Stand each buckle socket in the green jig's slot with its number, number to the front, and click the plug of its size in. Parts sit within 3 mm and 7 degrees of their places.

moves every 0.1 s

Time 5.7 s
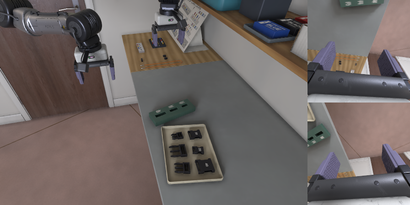C540 R449591392500600500402500478094e377546430 L512579437500600500402500478094e525537518

hold
B500500503
B500500509
B500500518
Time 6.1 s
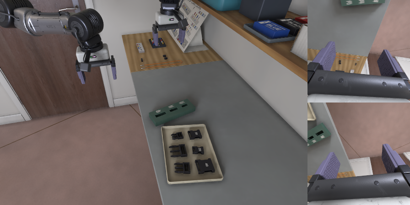C540 R451591393500600500403500477094e377546429 L513579439500600500403500477094e525537519

B500500528
B500500537
B500500545
B500500552
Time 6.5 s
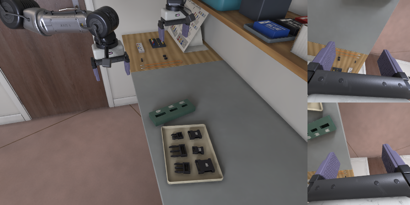C540 R463591399500600500406500465094e385546427 L519579452500600500406500465094e522537532

B500500559
B500500565
B500500571
B500500574
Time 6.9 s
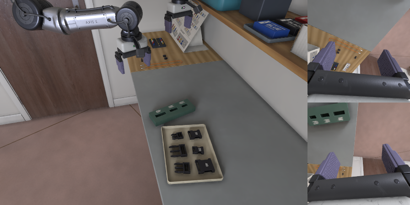C540 R482591412500600500415500447094e399546424 L525579476500600500415500447094e513537554

B500500577
B500500580
B500500581
B500500581
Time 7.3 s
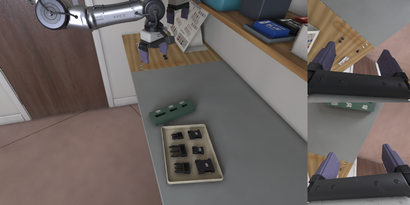C540 R500591433500600500431500428094e416546424 L527579505500600500431500428094e496537577

B500500579
B500500576
B500500574
B500500570
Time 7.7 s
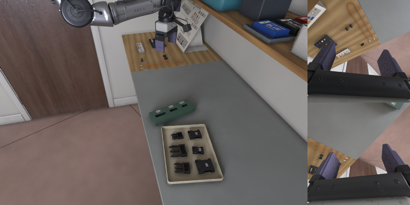C540 R512591456500600500449500414094e433546428 L521579533500600500449500414094e474537596

B500500564
B500500557
B500500550
B500500543
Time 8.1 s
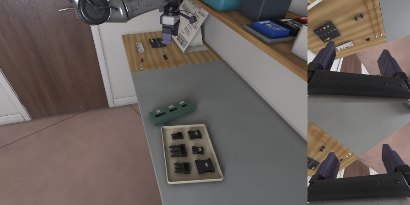C540 R517591474500600500465500406094e445546433 L513579551500600500465500406094e455537606

B500500535
B500500526
B500500517
B500500508
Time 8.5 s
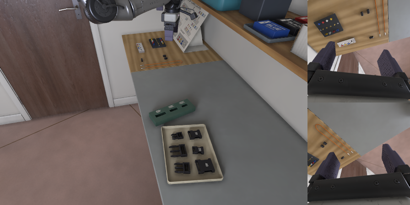C540 R519591482500600500471500404094e450546437 L509579559500600500471500404094e446537610

hold
hold
hold
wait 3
Re500503500 Le501502501
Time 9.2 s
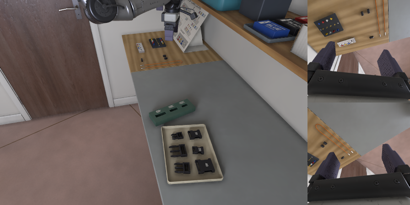C540 R519591482500600500471500404094e450546437 L509580559500600500471500404094e445537610

R500499500 L500499500
Re501507499 Le502506501
Re502509499 Le502508501
Re502510499 Le503509502
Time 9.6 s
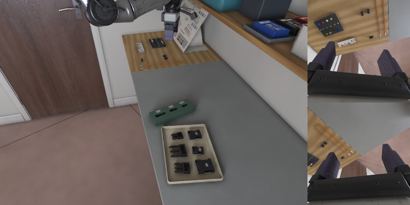C540 R519591482500600500471500404094e450549437 L509579559500600500471500404094e446540610

Re502510499 Le503509502
Re502512499 Le503511502
Re503513499 Le504512502
Re503514499 Le505513502
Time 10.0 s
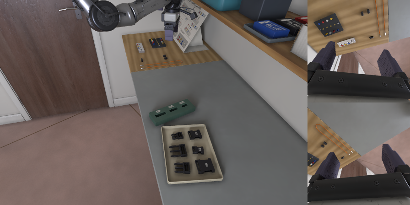C540 R519590482500600500471500404094e451554436 L509579559500600500471500404094e447544611

Re503515499 Le505514502
Re504516500 Le506515502
Re505516500 Le507516502
Re505517500 Le507517502
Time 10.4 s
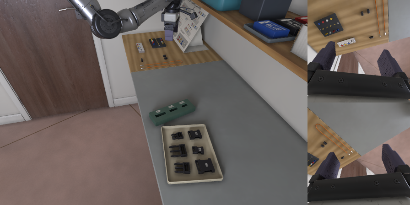C540 R518591482500600500471500404094e453561436 L509579559500600500471500404094e450551612

Re505517500 Le508517501
Re506516501 Le508517501
Re506516501 Le509517500
Re508515498 Le509517501
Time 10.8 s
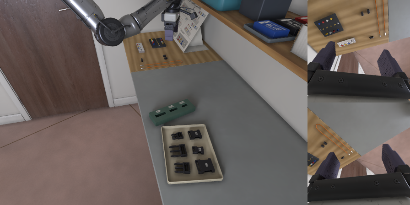C540 R519590482500600500471500404094e455568436 L509579559500600500471500404094e453558613

Re512512491 Le511514503
Re518506482 Le514508508
Re521502477 Le515503512
Re520501479 Le515501512
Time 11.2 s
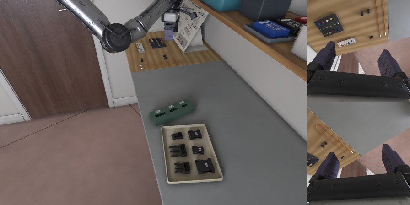C540 R519590482500600500471500404094e462572429 L509579559500600500471500404094e459563616

Re517501483 Le514502510
Re515502487 Le513502509
Re514502489 Le513502508
Re514502489 Le512502507
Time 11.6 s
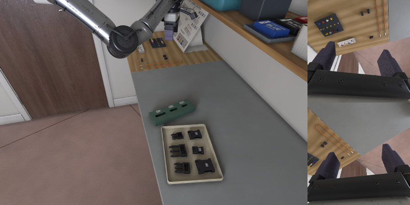C540 R519590482500600500471500404094e469572423 L509579559500600500471500404094e465563620

Re513502490 Le512503507
Re512503492 Le512503506
Re511504493 Le511504505
Re511504494 Le511504504
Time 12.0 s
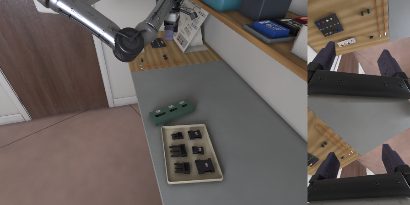C540 R519590482500600500471500404094e475574419 L509579559500600500471500404094e470565623

R500500500e510504495 Le511505503
Re508503496 Le509504503
Re507502497 Le506502503
Re505501497 L500501500e505501502
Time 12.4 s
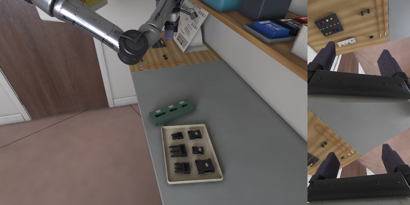C540 R519590482500600500471500404094e478575418 L509579559500600500471500404094e474566624

R500501500e504501497 Le504502502
Re504501498 Le503501501
hold
Re502501499 L500501500e502501501
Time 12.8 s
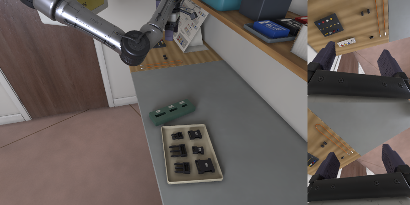C540 R519590482500600500471500404094e480575417 L509579559500600500471500404094e475567625

hold
R500501500
hold
hold
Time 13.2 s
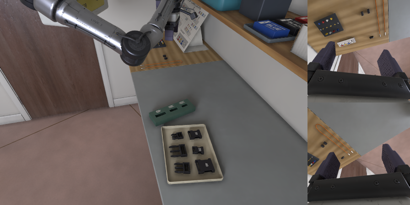C540 R519591482500600500471500404094e480575417 L509579559500600500471500404094e476567625

hold
hold
R500502500 L500502500
R500507500e500507500 L500507500e500508500
R500514500e500514500 L500514500e501515500
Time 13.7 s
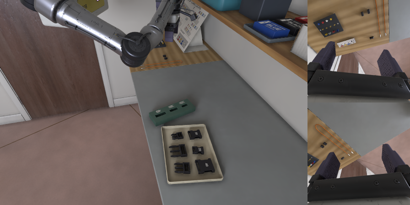C540 R519593482500600500471500404094e480577417 L509582559500600500471500404094e475568625

R500520500e500520500 L500520500e500520500
R500524500e499522499 L500524500e498521501
R500526500e498523499 L500526500e497522501
R500523500e499521499 L499523500e498521501
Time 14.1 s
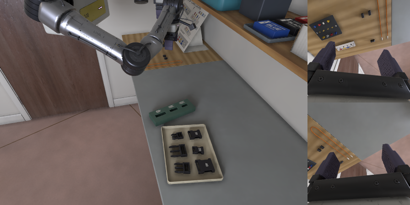C540 R519603482500600500471500404094e480586416 L509592559500600500471500404094e475577625

R500520500e500520500 L500520500e500520500
R500520500e500520500 L500520500e500520500
R500519500e500520500 L500519500e500519500
R500519500e500519500 L500519500e500519500
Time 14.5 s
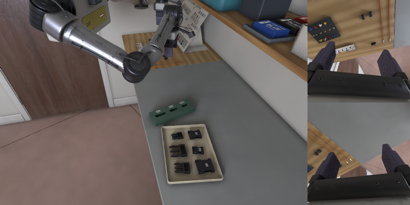C540 R519612482500600500471500404094e480595416 L509601559500600500471500404094e475586625

R500518500e500519500 L500518500e501519500
R500519500e500520500 L500519500e500520500
R500519500e500520500 L500519500e500520500
R500519500e500519500 L500520500e500520500
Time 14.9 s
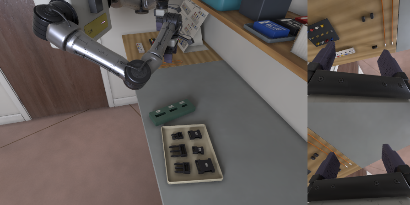C540 R519621482500600500471500404094e480603417 L509609559500600500471500404094e475595625

R500519500e500519500 L500520500e500519500
R500519500e500519500 L500519500e500519500
R500517500e501518500 L500516500e501518500
R500512500e502515500 L500511500e503516499
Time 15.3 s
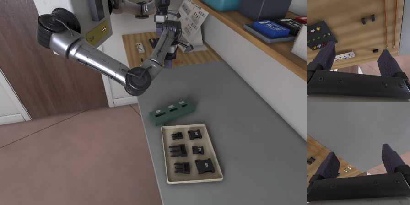C540 R519628482500600500471500404094e480612417 L509616559500600500471500404094e475603625

L500505500
hold
hold
hold
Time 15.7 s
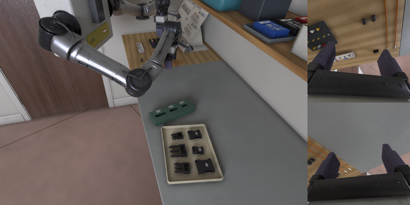C540 R519629482500600500471500404094e480613417 L509618559500600500471500404094e475605625

hold
R501501494500499500460e501495491 L500500493500499500460e507498498
R502502486500498500460e501487480 L501499484499497501460e515496493
R504503472500497500460e500478466 L501498470498494503460e527499483
